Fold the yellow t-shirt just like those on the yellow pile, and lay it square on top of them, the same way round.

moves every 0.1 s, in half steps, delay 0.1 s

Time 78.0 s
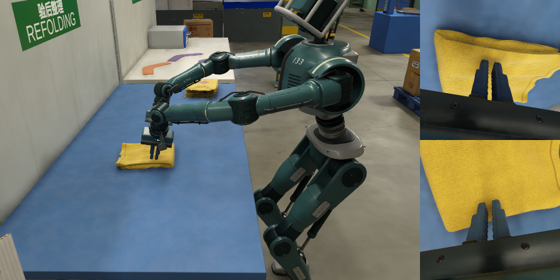C526 R443663576483593467403479491009e510596641 L446664548478593529403479491007e524596499

R500502500
R500502500 L500504500
R500504500
L500504500
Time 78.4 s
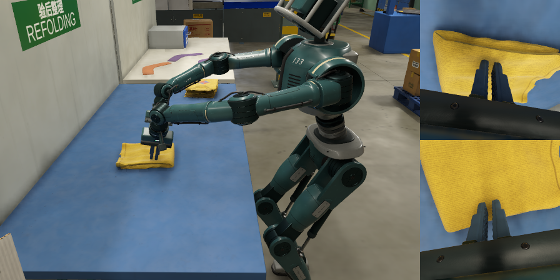C526 R443663576483593467403479491009e510596641 L446664548478593529403479491007e524596499

R500504500
L500502500
R498504500 L498502500
L498504500
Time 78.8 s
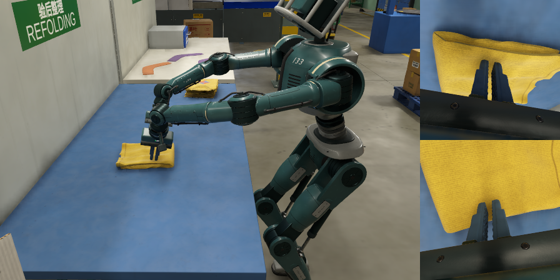C526 R443664576483593467403479491009e510597640 L446664548478593529403479491007e524597499

R500504500 L500504500
L500504500
R500502500
R500502500 L500504500
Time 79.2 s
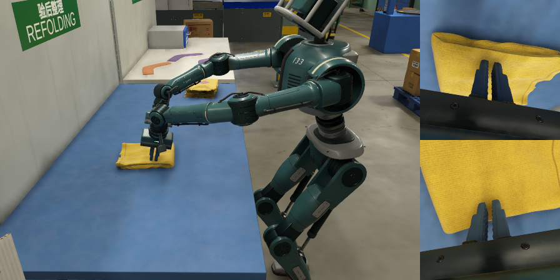C526 R443664576483593467403479491009e510597640 L445665548478593529403479491007e524597500

hold
R500502500
hold
hold
hold
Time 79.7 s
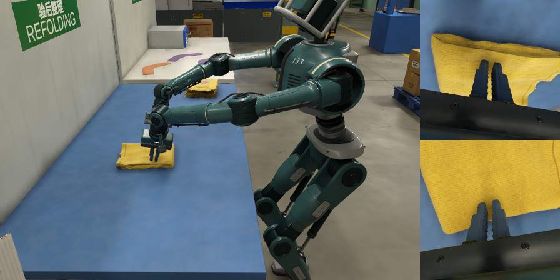C526 R443665576483593467403479491009e510597640 L445666548478593529403479491007e524597500

hold
R500502500 L498502500
hold
R498504500 L500504500
L500504500
hold
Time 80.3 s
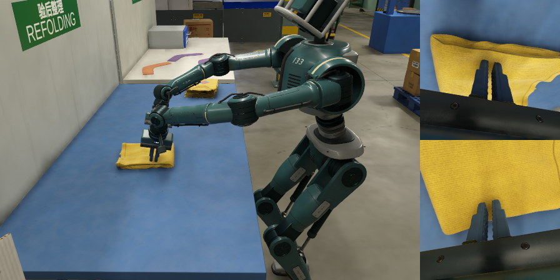C526 R443665576483593467403479491009e510597640 L445666548478593529403479491007e524598500

R500502500 L498502500
R500504500 L498504500
L500504500
hold
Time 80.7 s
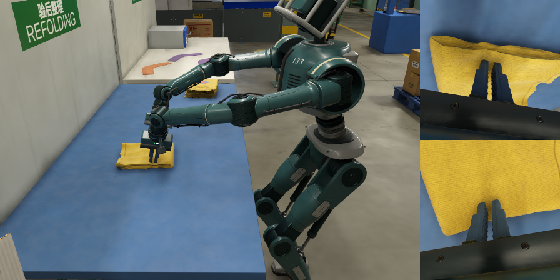C526 R443666576483593467403479491008e510598639 L445667548478593529403479491007e524598501

R498502500 L500502500
hold
L498504500
R500502500
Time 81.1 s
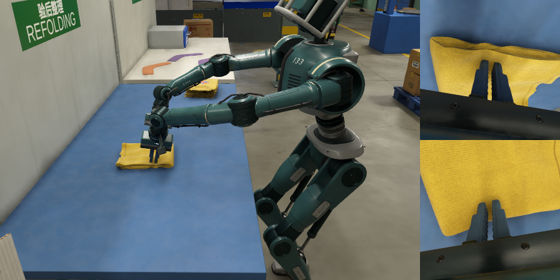C526 R442666576483593467403479491009e510598639 L445667548478593529403479491007e524598501

hold
L500502500
hold
hold
R500502500
L500504500
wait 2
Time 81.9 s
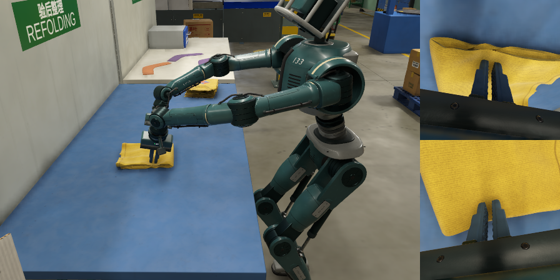C526 R443666576483593467403479491008e510598639 L445668548478593529403479491007e524599501

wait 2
R498502500
R498504498
L498502500
hold
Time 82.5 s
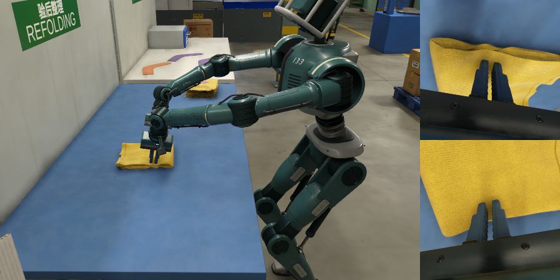C526 R442666576483593467403479491008e510598639 L445668548478593529403479491007e524599501

hold
hold
B495501499
B485504497
B473506495
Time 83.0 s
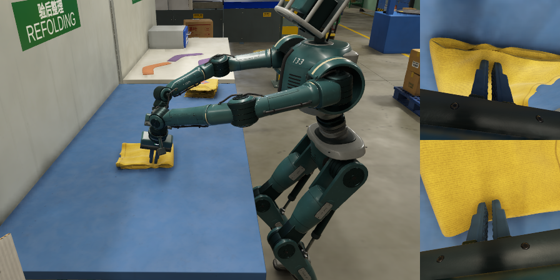C526 R443667576483593467403479491008e510598639 L445668548478593529403479491007e524599501

B463509493
B454511492
B446513491
B440514489
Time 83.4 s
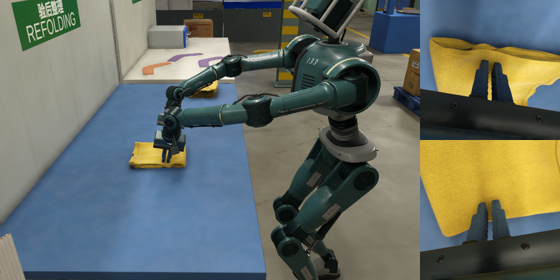C526 R457667577482593467402479493008e526598638 L459668549478593530402479493007e538599501

B436516488
B434516488
B434516488
B436515489
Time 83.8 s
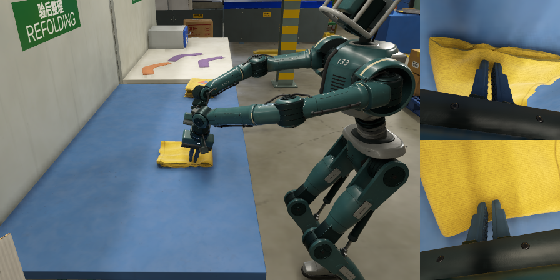C526 R485667578481593468402479497008e555598637 L486668550479593530402479496007e562599499

B441514489
B446513490
B453512491
B462509493
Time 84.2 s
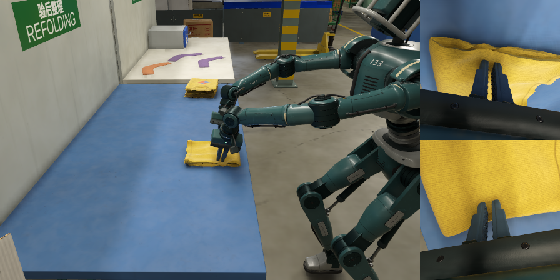C526 R511666578480593469402479500008e584598635 L511668550480593531402479499007e586599497

B472506495
B483504497
hold
hold
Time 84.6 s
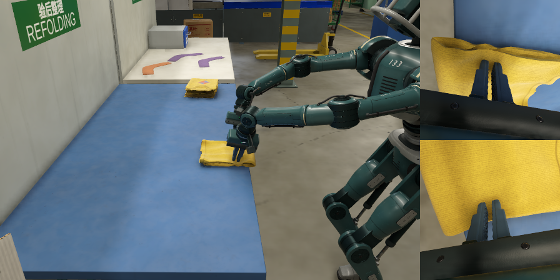C526 R525666578480593469402479501008e598598634 L524668550480593531402479501007e598599496

hold
hold
R500500500
hold
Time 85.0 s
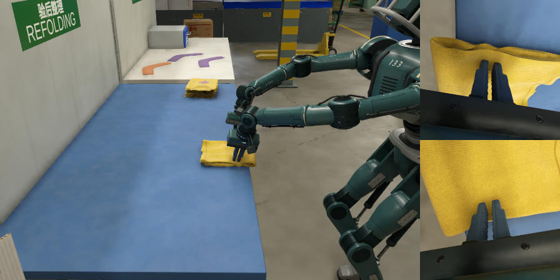C526 R524667578480593469402479501008e598598634 L524668550481593531402479501007e598599496

hold
R500500500 L500500500
R504500500 L504500500
R510502500 L510502500
R514502500 L514502500
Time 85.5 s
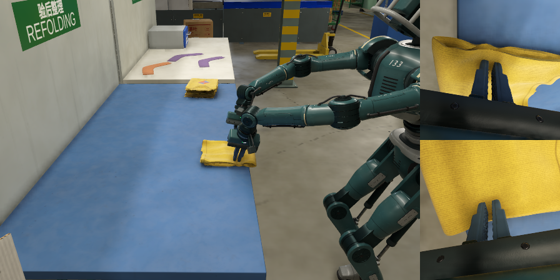C526 R525666578480593469402479501008e598598634 L525668550481593531402479501007e598599495

R516500500 L514500498
R514500500 L514500500
R514502498 L514500500
R508500498 L510498500
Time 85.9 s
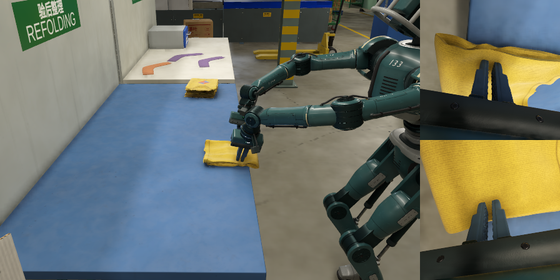C526 R528666578480593469402479501008e598597638 L527667550480593531402479501007e598598491

R502494500 L504494500
R500484500 L500486500
R500474500 L500474500
R502462500 L502462500
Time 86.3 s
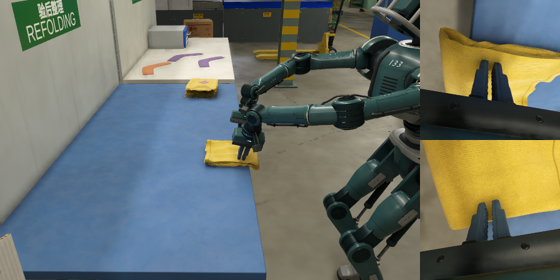C526 R529664578480593469402479501009e599596639 L529665550481593531402479501007e599596490

R504458498 L502458500
R502472500 L502472500
R500490500
hold
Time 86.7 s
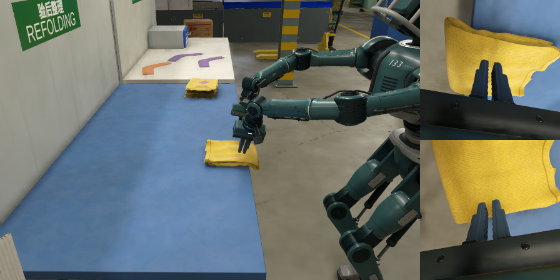C526 R530657578480593469402479501009e599592641 L529659550481593531402479501007e599592488

hold
R502494500498500504540 L502494500502500506540
R504488500496498510540 L504486500504502510540
R506484500496498514540 L506482498504502512540
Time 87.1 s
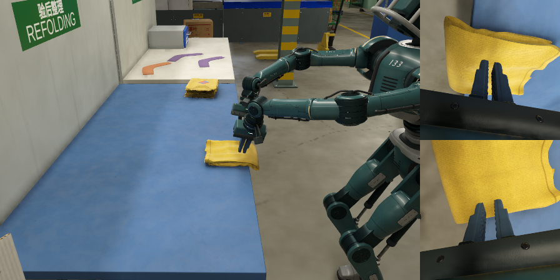C526 R530657578478592468403477502019e599592642 L529658550478592532403477501011e599592487

R506484498496498514540 L506484500504502512540
R506484498496498514540 L506484500504502514540
R508486500496498514540 L506484498506502514540
R510488500496500514540 L508484498506502516540
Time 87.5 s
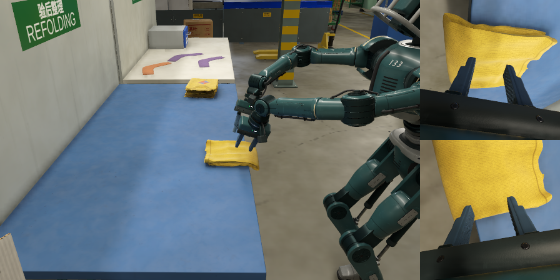C526 R531653578469588465406467501055e601590648 L531654550470589536405468502047e601590480

R510488498494498516540 L512486500506502516540
R512488498494498518540 L514490500506502518540
R514492500494498518532 L514492500506502518540
R516496500496498518500 L514494498504502520500
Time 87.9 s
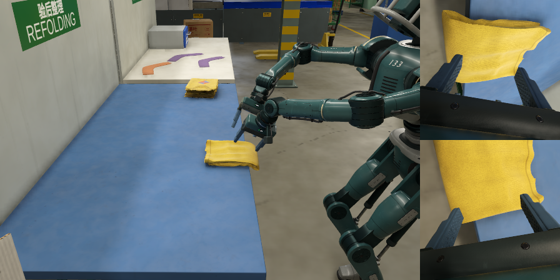C526 R534651578459582461410456501091e603589654 L533652550460582540410456501083e603588473

R520500500498498520500 L518498498502502520500
R524500498498498522500 L524502498502502522500
R528502498498498522500 L526502500502502522500
R528504500498498522500 L528504500502502522500
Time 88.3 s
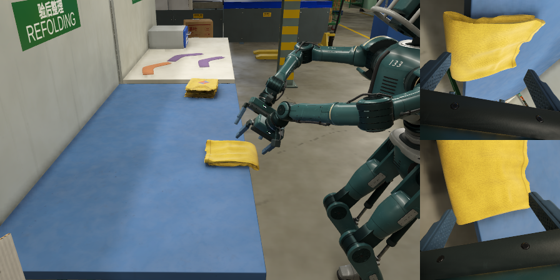C526 R537650578449576459417444501110e607589660 L537651549450576542417444502110e607588467

R526506500498498524500 L526506500502502522500
R522508498498498524500e516532518 L522508500502502524500
R518510498500498522500 L518508500502500524500
R516518500500500522500 L514520498502500522500
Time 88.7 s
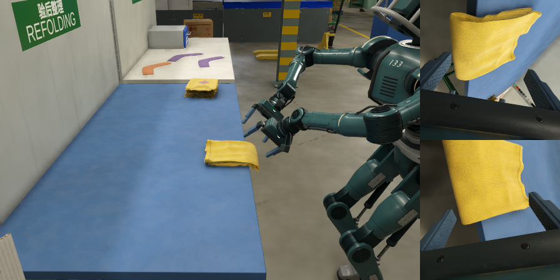C526 R544652577436564457429430501110e611595665 L543652550438564545429430502110e611594461

R514528496500500522500 L510528500502500522500
R510526488500498516500e526584502 L508526504500502516500e522564494
R506520490500498510500e540604500 L506520502500502510500e526568496
R504518498500498508500e554618496 L504518500500500508500e534576500
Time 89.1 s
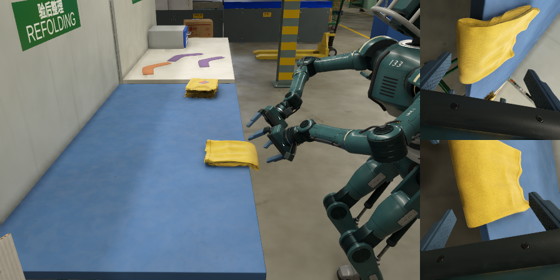C526 R546656576429555457439421501110e615608667 L545657550430555546439421501110e615606459

R504512486500496510500e566632474 L504518508500502508500e542596510
R502514490500498508500e582646452 L502518506500502508500e556612518
R500522506500502506500e602648428 L500524494500498508500e572620530
R498532516500504508500e618642396 L500528490500498508500e586624548
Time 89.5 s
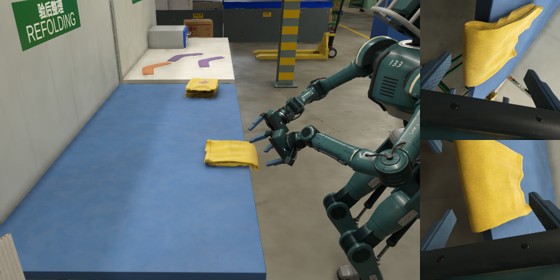C526 R546659575426551456443418500110e628635662 L546661551427551546443418501110e624626461

R498536512500502508500e616620370 L500532494500500508500e590620568
R494540508500502508500e584576390 L494538492498498508500e572590566
R486538504500502508500e540532440 L484538494498498508500e542552550
R478528500 L478530498e514524534
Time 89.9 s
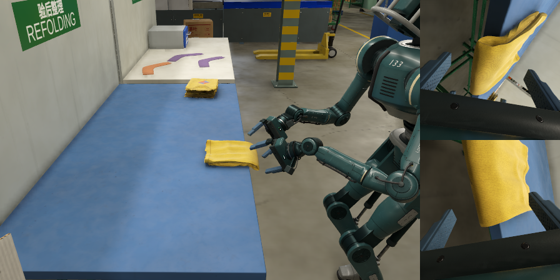C526 R545667578423547457448415501110e650658640 L545668549424547545448415501110e641649472

R474514500500502504500 L474516502e496506520
R472504498 L470506502502500502500e482496512
R468502498 L466502500e476492508
R472500500 L474502500e480492506
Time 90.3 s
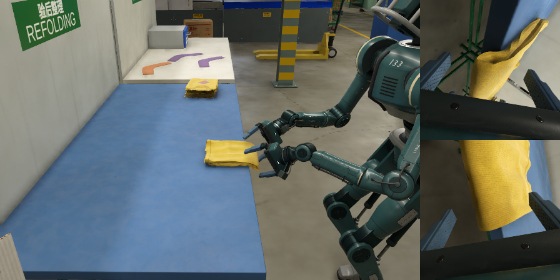C526 R540670577421545458450413501110e649659636 L539671550423545546450414501110e641651477

R486500500 Le490496504
hold
L500500500
hold
R496502500 L494500500
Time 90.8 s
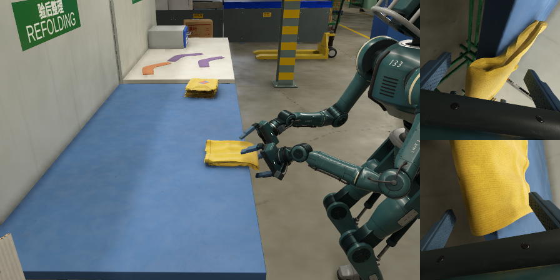C526 R537670577421545458450413501110e646658636 L537671550423545546450413501110e638650478

R488502502502498500500 L486500498498498500500
R482500502 L482498498
R480496500 L480496500
R484492498 L484492500
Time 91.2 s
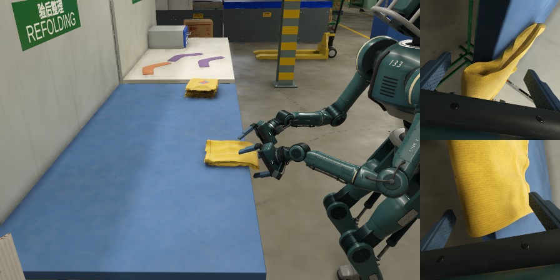C526 R535670578422545457450413500110e643657636 L534671550423545545450413501110e637650479

R490484500 L490486500
R496478502 L498480500
R500474502 L500474500
R502472500 L502472500
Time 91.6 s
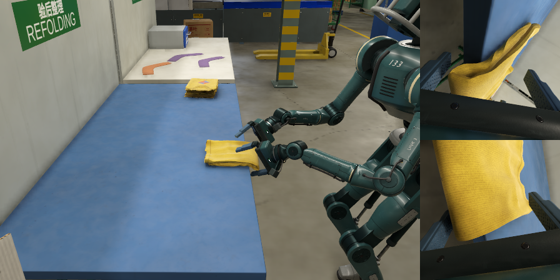C526 R532667578422545457450413500110e641656636 L532668550423545545450413501110e634648479

R502472500 L502472500
R500472500 L500472500
R498474500 L498474500
R496478500 L496478500
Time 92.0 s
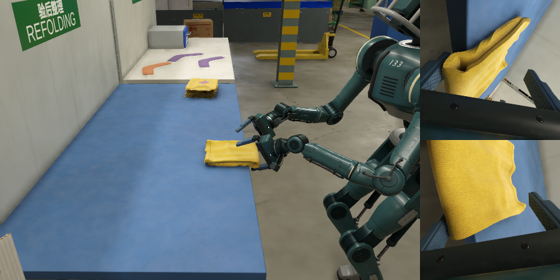C526 R533662578422545457450413500110e640655637 L532662550423545545450413501110e633647479

R494486500 L494484500
R496492500 L496490500
hold
L500500500
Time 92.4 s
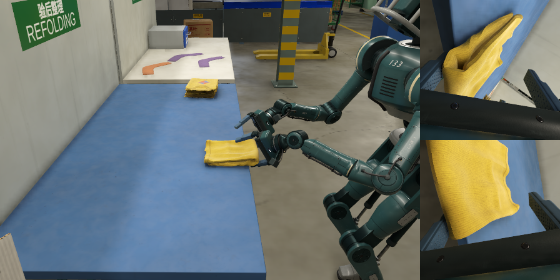C526 R532658578422545457450413500110e638654637 L531659550423545545450413501110e632646478

hold
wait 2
R502504500500502500460 L502504500502500500460
R504508500498502500460 L506508502502500500460
R506512500498500500460 L508512500500500500460
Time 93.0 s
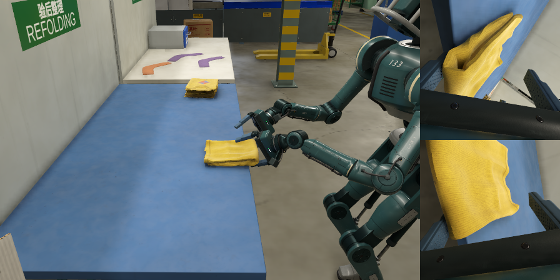C526 R532658578421545458450413500109e638654636 L531659550423545545450413501106e632646478

R506514500500500500460 L508512500500502502460
R508514500500500500460 L508514500500500502460
R510514498500500500460 L510516500500500500460
R510514500500500500460 L510514502500500500460
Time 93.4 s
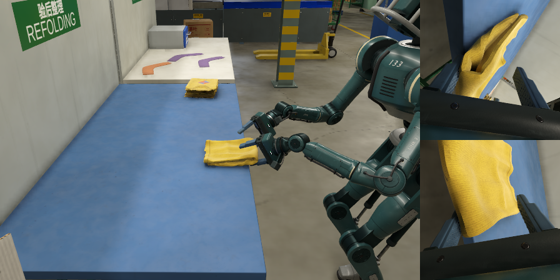C526 R533661577421545457450413501073e640655636 L533662549423544545451413501070e634647478

R508514500500500500460 L508512500500500500460
R508514500500500500460 L508512500500500500460
R508514500500500500460 L508514500500500500460
R508514500500500500463 L508516500500500500490
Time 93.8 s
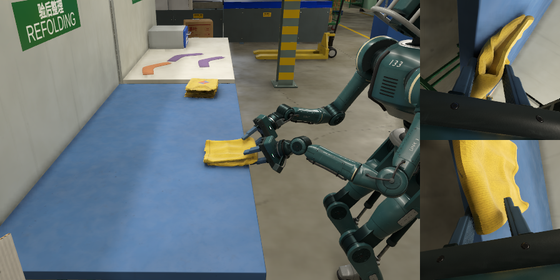C526 R535664577421545457450413501037e642656637 L535664550423544545450413500034e636649478

R508514500 L508514500500500500490
R510514498 L508514500500500500492
R508512498 L508512500500500500492
R506510500 L506510500
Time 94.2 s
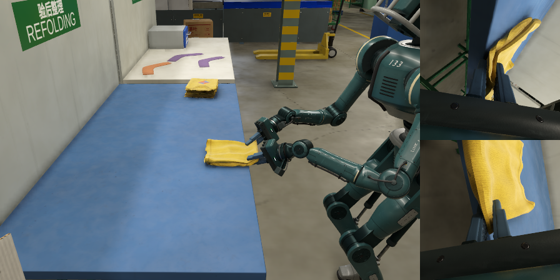C526 R537667577421545458450413501008e645657637 L537667550423544545451413500009e638650478

R504508500
hold
hold
hold
R502494500500500492500 L502492500500500494500
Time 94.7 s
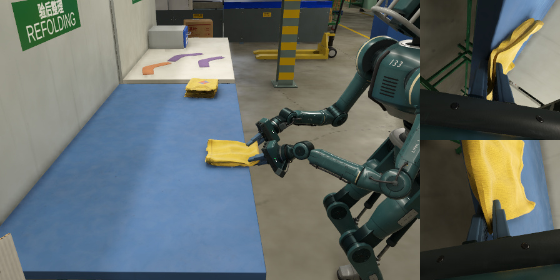C526 R538667577421544458451413501008e646658637 L537668550422544545451413500009e639650478

R502484500502500488500 L502480498500500490500
R502476500502500488500 L500470498498500490500
R500470500500500488500 L500468500498500488500
R500468502500500488500 L500468500500500488500
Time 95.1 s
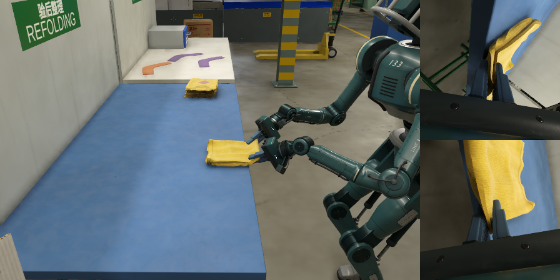C526 R538664577424549458446416501008e643657637 L538665549425548545446416501009e637649477

R500468502500500488500 L500468500500500488500
R498468500500500486500e474488494 L498466500500500488500
R496464500500500486500e468486490 L496464500500500486500
R494464500500500486500 L494464500500500486500
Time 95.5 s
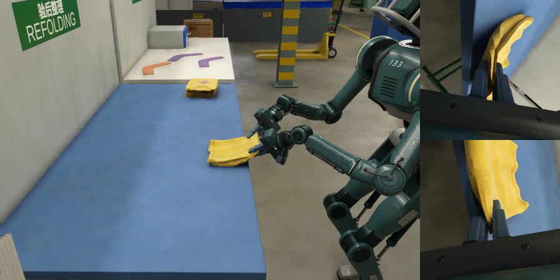C526 R538658577428556458438421501008e638654637 L538658550429555545439421501009e632645476

R490464500500500484500 L490462500500502486500
R486460500500500484500 L488460500500500484500
R486458500500500484500 L486460500500500484500
R486458502500500482500 L486458502500500482500
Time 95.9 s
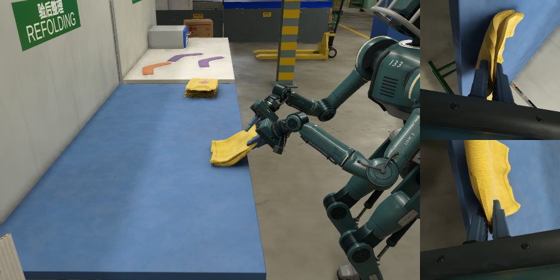C526 R536650577435563458430428501008e629649635 L536650549436562545431428501009e624640477

R484458500500500480500 L486456502500500482500
R484456500500500480500 L486454500500500480500
R486456500498500480500 L486454498500500480500
R486454502498500478500e456454478 L486454500500500478500
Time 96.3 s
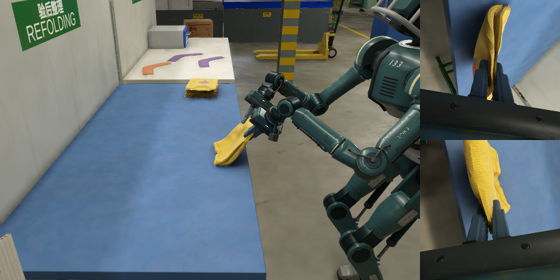C526 R533641577444571457421439501008e619641633 L533641550445571545422438502009e616632480

R486456502500500478500 L486456502500500478500
R486454500500502478500 L486454502500500478500
R486456500500502478500 L488454500500500478500
R490456500500500478500 L490454500500500478500
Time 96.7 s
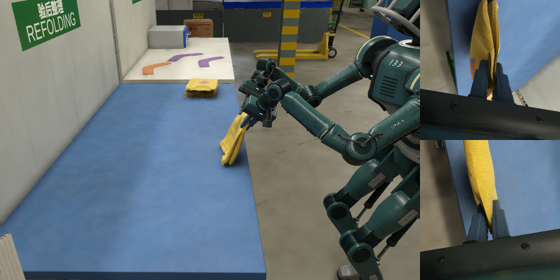C526 R530631577456579457412452501008e610631628 L530632550457578545413451502009e608622485

R492456500500500478500e466436498 L492456500500500480500
R496458502500500480500e470438500 L496458502500500480500
R496460502500500480500 L498460500500500480500
R498462500500500480500 L500460500500500480500
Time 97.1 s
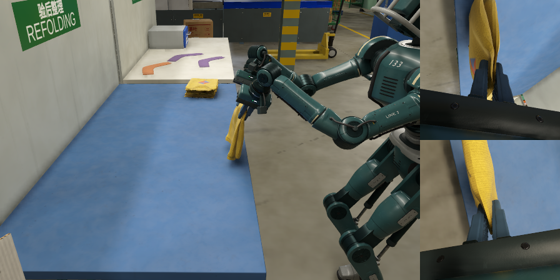C526 R528622578469585457406466501008e602618627 L528622550469584544406465502008e602611491

R500462500500500482500 L500464500500500480500
R500466500500500482500 L500466502498500482500
R500466500500500482500 L502466502500500484500
R502468500500500484500e490446494 L502468500500500484500
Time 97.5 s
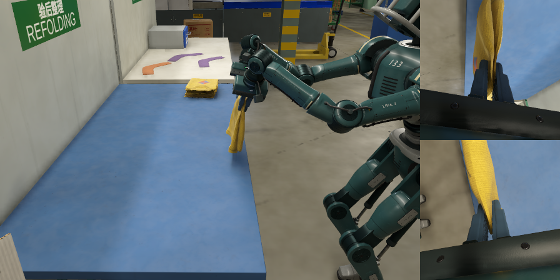C526 R528614578481588457402479501008e598606623 L528615550482588544402479502008e598600496

R504468500500502486500e494452498 L504470500500500486500
R508470502500502486500 L508468500500500486500
R512470498498500486500 L512470500500500488500
R516470498498500488500 L516470500500500488500
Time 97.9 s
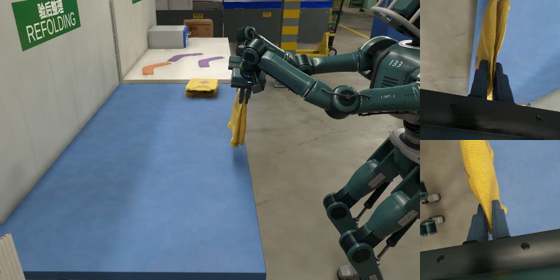C526 R528608578489590457401489502008e596595622 L528609550490589544401488502008e597591501

R518472500500500488500 L520472500500500488500
R520472500500500488500 L522472500500500490500
R522474500500500490500e498478506 L520476498500500490500
R514486500500500494500 L512484498
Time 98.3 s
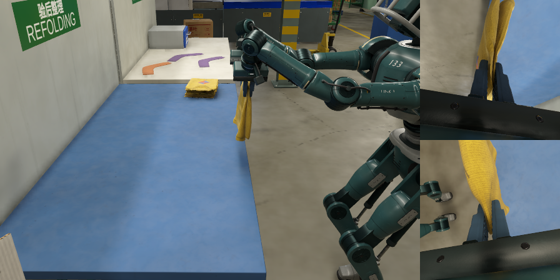C526 R533601577498590456400499502008e596589620 L533602550499590544400498502008e596586502

hold
R500500500 L500500500
hold
hold
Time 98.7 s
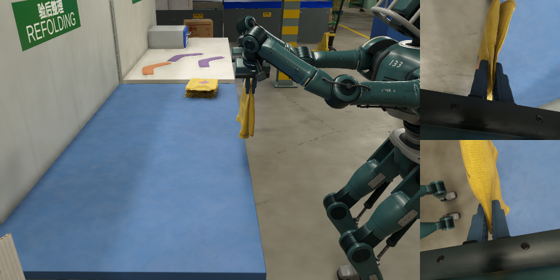C526 R534600577500590456400501502008e596588621 L534600550501590544400500502008e596585503

hold
hold
hold
hold
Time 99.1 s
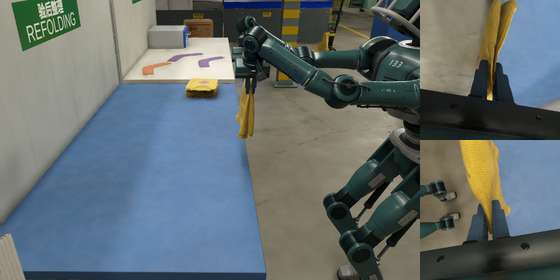C526 R534599577500590456400501502008e596588621 L534600550501590544400500502008e596585503

hold
hold
hold
R502498500
